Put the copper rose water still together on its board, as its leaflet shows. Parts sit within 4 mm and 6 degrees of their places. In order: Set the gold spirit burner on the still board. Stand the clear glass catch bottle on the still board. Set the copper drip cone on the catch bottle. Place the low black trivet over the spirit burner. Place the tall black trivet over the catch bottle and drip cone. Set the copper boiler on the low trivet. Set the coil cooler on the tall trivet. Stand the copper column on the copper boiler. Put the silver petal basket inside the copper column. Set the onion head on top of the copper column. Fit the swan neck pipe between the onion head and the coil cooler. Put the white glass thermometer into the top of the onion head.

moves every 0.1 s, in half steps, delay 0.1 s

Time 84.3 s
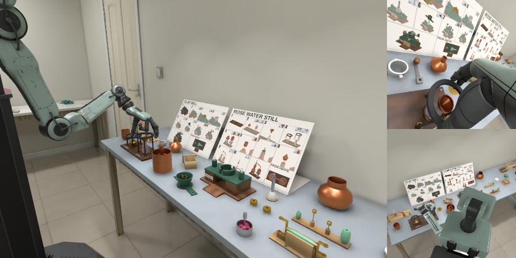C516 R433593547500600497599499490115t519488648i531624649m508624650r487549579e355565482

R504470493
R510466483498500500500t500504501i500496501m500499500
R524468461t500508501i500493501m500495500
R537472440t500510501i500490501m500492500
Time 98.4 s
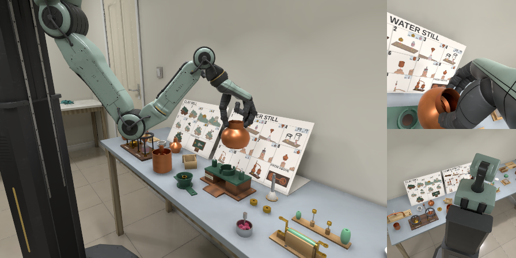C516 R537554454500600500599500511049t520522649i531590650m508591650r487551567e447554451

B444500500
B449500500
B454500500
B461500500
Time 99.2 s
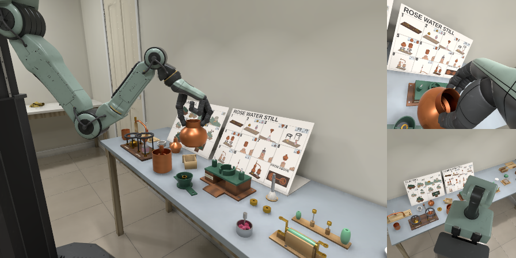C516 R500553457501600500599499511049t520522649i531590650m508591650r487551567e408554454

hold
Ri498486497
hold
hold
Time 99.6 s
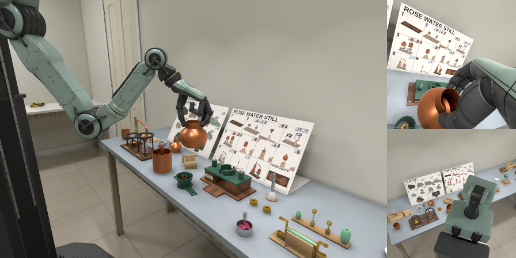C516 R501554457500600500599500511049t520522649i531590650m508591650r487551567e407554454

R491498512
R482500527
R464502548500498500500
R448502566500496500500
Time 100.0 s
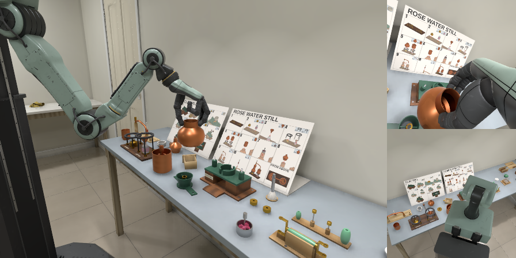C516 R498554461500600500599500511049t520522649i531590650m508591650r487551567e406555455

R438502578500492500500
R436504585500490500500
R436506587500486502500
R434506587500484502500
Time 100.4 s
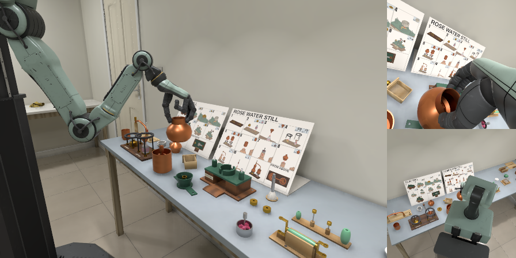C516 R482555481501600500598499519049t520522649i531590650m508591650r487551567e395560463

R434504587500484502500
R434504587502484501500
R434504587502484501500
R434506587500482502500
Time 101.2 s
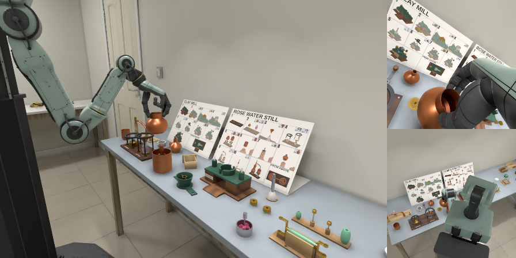C516 R455558517500600500591500541049t520522649i531590650m508591650r487551567e380564472

R434508587502482501500
R436508585502484501500
R434510587500484502500
R434510587500484500500
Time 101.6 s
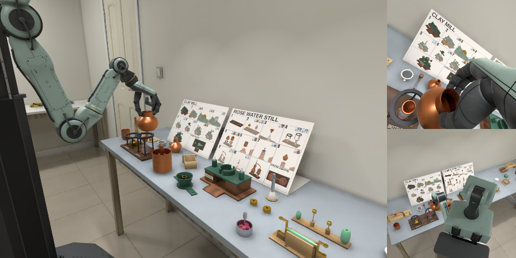C516 R438560539500600500585500553049t520522649i531590650m508591650r487551567e373565477

R434512587502484500500
R436514585502484501500
R436516585502488501500
R436518585502490501500
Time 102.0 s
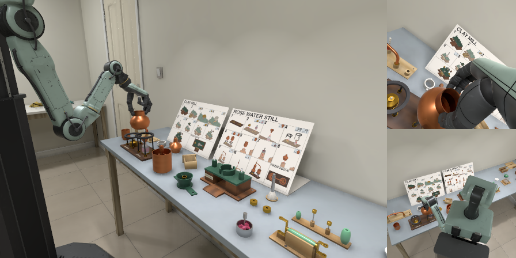C516 R423564558500600500578500562049t520522649i531590650m508591650r487551567e369565482

R437526583
R441534580
R452544565
R467550545
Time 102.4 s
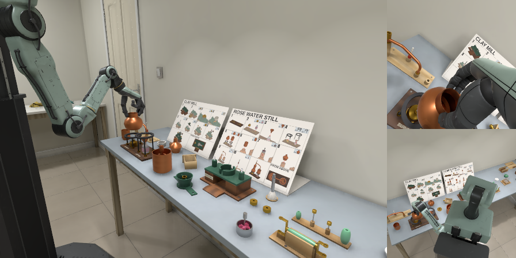C516 R410572575500600500577500564049t520522649i531590650m508591650r487551567e365564486

R485542522
R496528507
R500514500
hold
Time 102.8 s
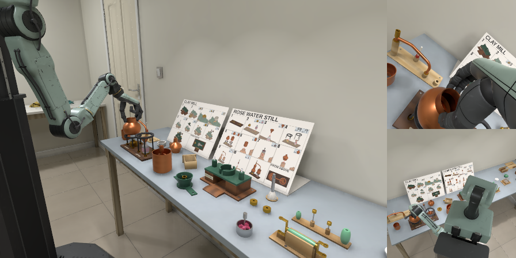C516 R408579578500600500577500564049t520522649i531590650m508591650r487551567e364565484

hold
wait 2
R502502500
R504506501
R502508501500500498500
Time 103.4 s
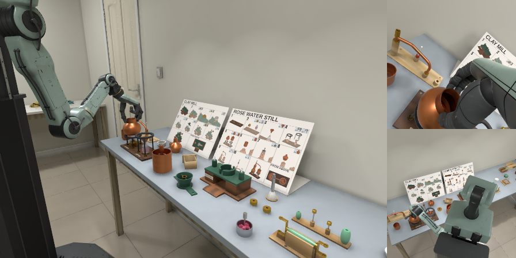C516 R408579578500600501577500564049t520522649i531590650m508591650r487551567e364565484

R500508500
R500506498
R500506498
R500508500
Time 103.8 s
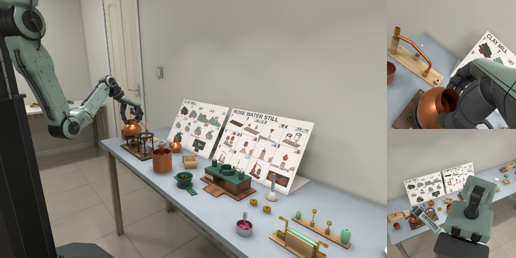C516 R409581578500600501577499564049t520522649i531590650m508591650r487551567e363565483

R500506500
R500502500
R500500498
hold
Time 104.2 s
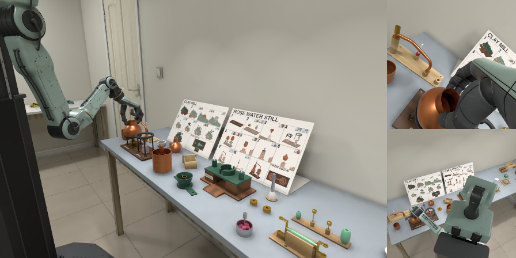C516 R409583578500600501577499564049t520522649i531590650m508591650r487551567e363565483

hold
R500502500t501520496i499489498m500491498
Rt500507499i499496499m500497499
Rt500499500i500501500m500501500
hold
Rt500499500i500501500
Rm500501500
Rt500497500i500503500m500503500
Rt500493500i500507500m500507500r500499504
Rt500490500i500510500m500509500r500497507
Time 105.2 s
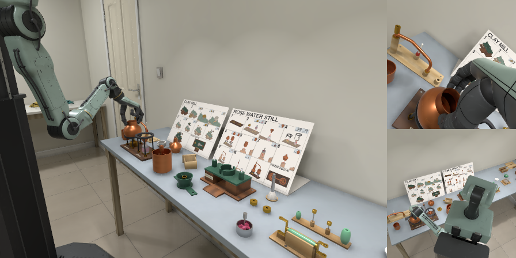C516 R409583578500600501577499564055t520519649i531593650m508594650r487551567e363565483

R500498500t500493500i500506500m500506500r500497508
Rt500497500r500498507
Rr500500506
hold
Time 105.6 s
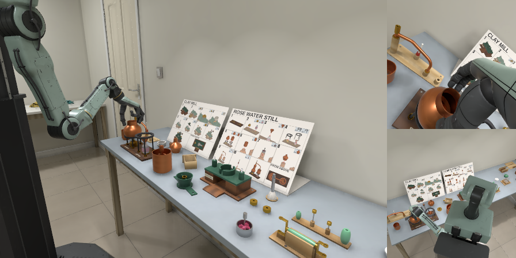C516 R409583578500600501577499564072t520510649i531601650m508602650r487548576e363565483

hold
Rr500500501
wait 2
R498500499
hold
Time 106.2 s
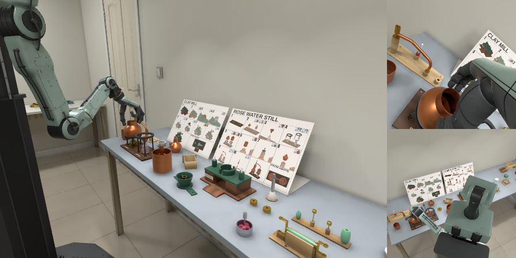C516 R408583578500600501577499564072t520511649i531601650m508602650r487548580e363565483

R500500500
hold
hold
R500490500
R500476498
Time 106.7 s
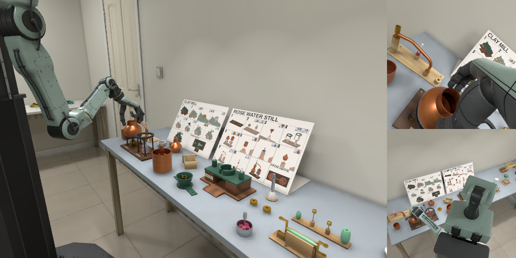C516 R408583578500600501577499564072t520511649i531601650m508602650r487548580e363565483

R503466495
R509462488t500499500i500502500m500502500
R523474468t500495500i500505500m500505500
R539490446t500492500i500508500m500508500
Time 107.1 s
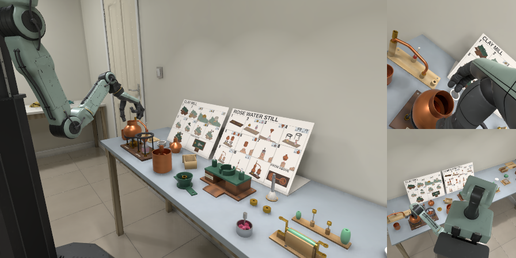C516 R410575576501600501577499564073t520510649i531602650m508602650r487548580e364565485

R552504424498500500500t500489500i500510500m500510500
R560512414t500489500i500511500m500511500
R561516412t500490500i500509500m500509500
R561516410
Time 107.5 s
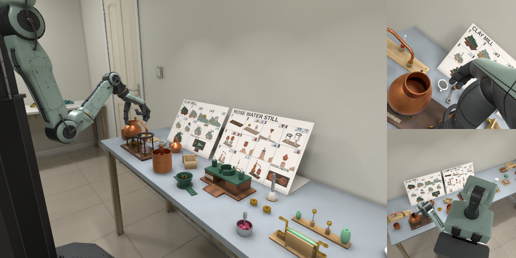C516 R424577556500600500577500564101t520496649i531616650m509616650r487548580e364567473

R561516410
R561516412
R561516412
R561514412
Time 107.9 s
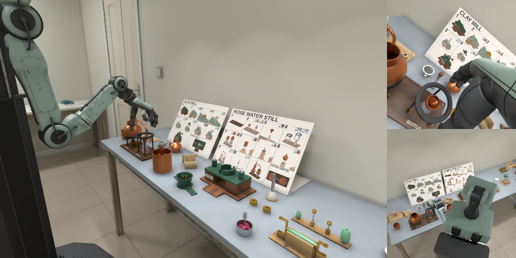C516 R437580537500600501577500564106t520493649i531618650m509618650r487548580e362568465

R561516410
R561516412
R563516411
R561516412498500500500
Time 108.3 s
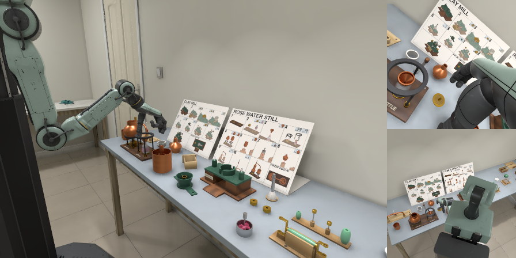C516 R449583519500600501577500564106t520493649i531618650m509618650r487548580e362568462

R557514417
R551512427498500499500
R539508446
R525504465
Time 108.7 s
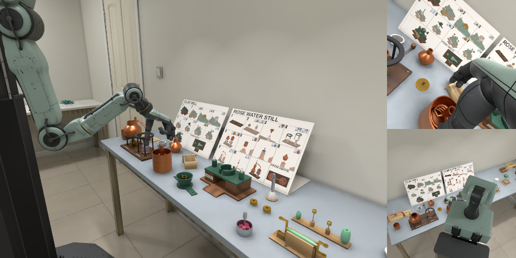C516 R462587501500600501576500565106t520493649i531618650m509618650r487548580e367568461

R511504485
hold
hold
hold
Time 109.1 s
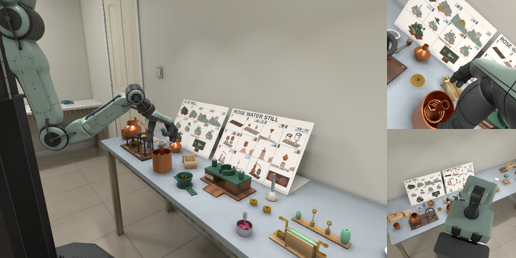C516 R464587499500600500576500565106t520493649i531618650m509618650r487548580e368568461

R498508500
R498520500
R500534500
R500546500
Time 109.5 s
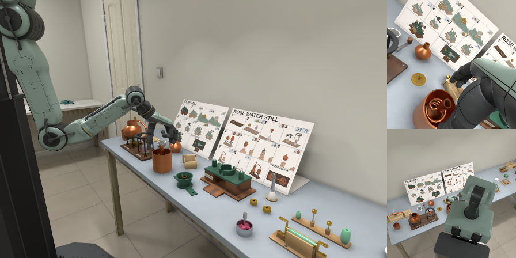C516 R464591499500600500576500565106t520493649i531618650m509618650r487548580e366568461

R500548500
R500544500
R498532499
R498518499
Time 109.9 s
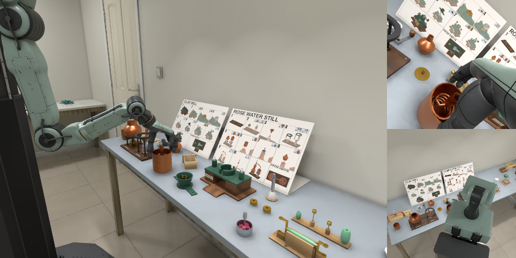C516 R463600499500600500576500565106t520493649i531618650m509618650r487548580e364568460

R500508500
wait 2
Rt500502500i500498500m500499500
Rt500505500i500495500m500495500
Rt500508500i500491500m500492500
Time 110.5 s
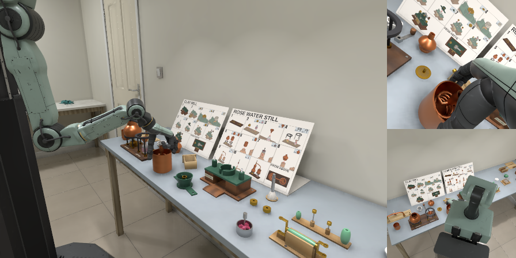C516 R463602499500600500576500565105t520494649i531618650m509618650r487548580e362568460

Rt499510500i500490500m500490500
Rt499511500i500489500m500489500
Rt500509500i500495500m500495500
Rt500505500i499497500m500498499
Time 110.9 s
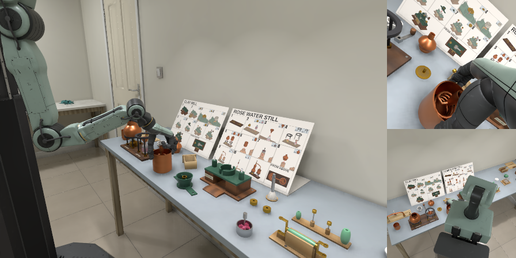C516 R463602499500600500576500565086t519502649i531607650m509608650r487548580e362568460

Rt501519501i499492501m499493499r500501497
Rt502531499i499486500m499487498r500500496
Rt502534498i499484500m499485498
Rt502534497i499482499m500483498r500500497
R502492500r500500497
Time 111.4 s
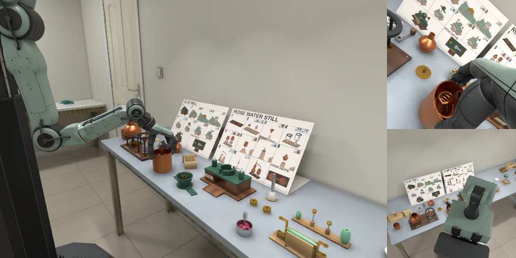C516 R463602499500600500576500565084t520505649i531607650m508608650r487548576e362568460

R500482500r500500497
R500472500r500501497
R500472500r500501497
R500478500
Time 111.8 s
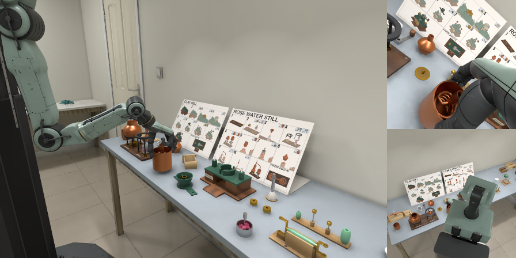C516 R464598499500600500576500564084t520505649i531607650m508608650r487549572e364568460

Rr500501497
hold
hold
R496488507r500501498
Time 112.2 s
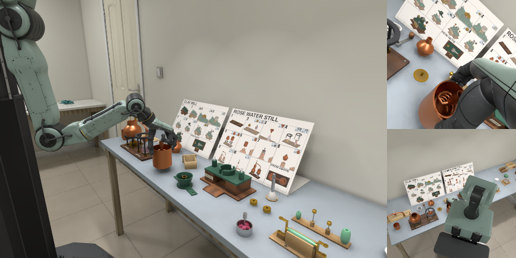C516 R463596499500600500576500565084t520505649i531607650m508608650r487550569e364568460

R490472519
R481452533
R476434545
R470424554
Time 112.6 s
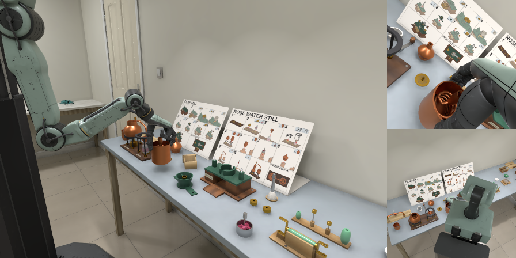C516 R460589504500600500576500565084t520505649i531607650m508608650r487551567e366568462

R465420562
R460424567
R457430570
R453446573500500502500
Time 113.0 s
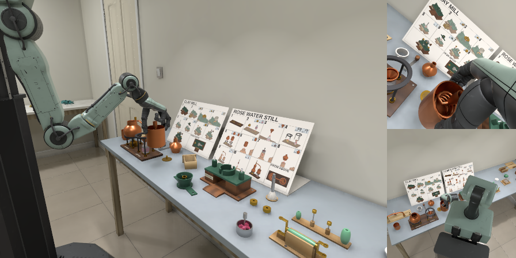C516 R452572518501600499577500564084t520505649i531607650m508608650r487551567e371567467

R452466577
R447482582
R446492585
R450502575500500502500
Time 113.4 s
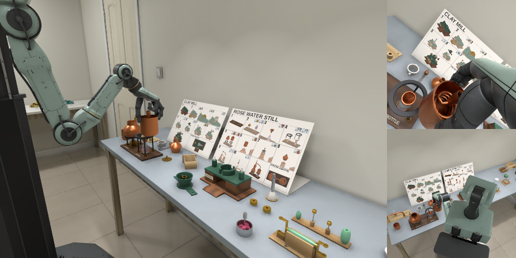C516 R443566533500600499577500564084t520505649i531607650m508608650r487551567e372566472

R461510561
R478516536
R491518514
R499512502
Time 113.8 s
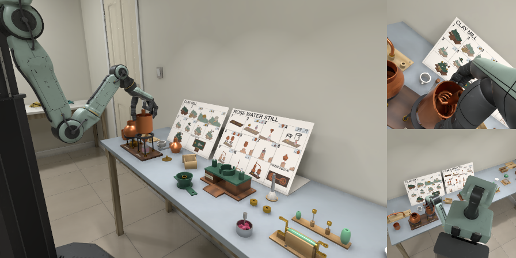C516 R434569547500600499577501564084t520505649i531607650m508608650r487551567e370566475

hold
R500498498
hold
hold
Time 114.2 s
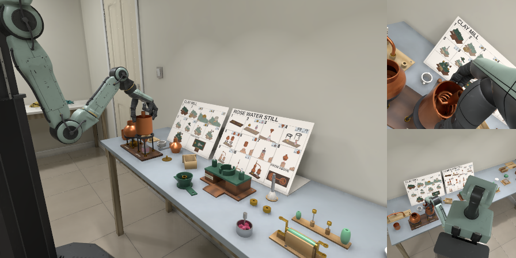C516 R434570547499600499577501564084t520505649i531607650m508608650r487551567e369566475

R500502500
R500506500
R500508498
R500508498
R500506500
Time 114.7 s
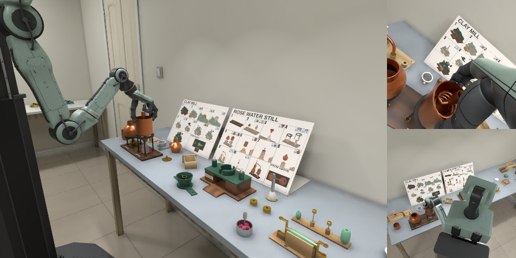C516 R434571547499600499577501564084t520505649i531607650m508608650r487551567e369566474

R500506500
R500506500
R500506500
hold
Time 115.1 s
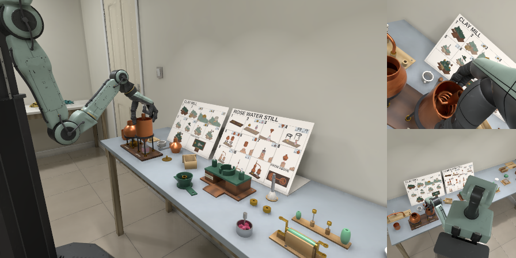C516 R434573547499600499577501564084t520505649i531607650m508608650r487551567e368567473

R500500498t500533497
hold
hold
R500500500t501525499i498487500m500488499
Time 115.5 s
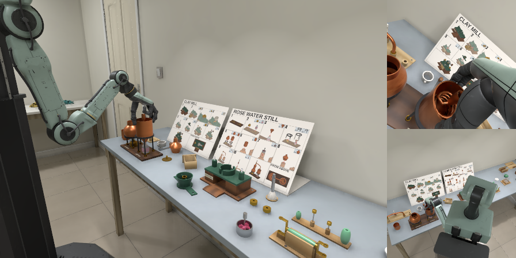C516 R434574547499600499577501564084t519504649i531607650m508608650r487551567e367567472

Rt501509500i499496500m500496500
Rt501500500i500501500m500501500
Rt501500500
Rt500500501i500501500m500501500
Rt500500501i500501500m500501500
Rt500498500i500503500m500503500
Rt500494500i500508500m500507500r500499504
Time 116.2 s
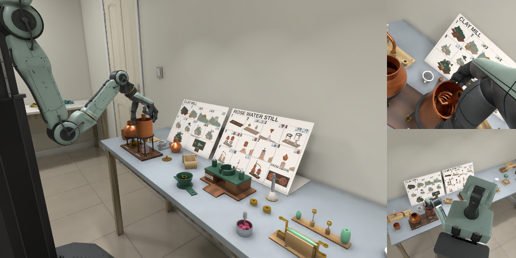C516 R434574547499600499577501564090t519501649i531610650m508610650r487551567e368567473

Rt500491499i500509500m500508500r500497507
Rt500494500r500498509
Rr500499507
Rr500500505
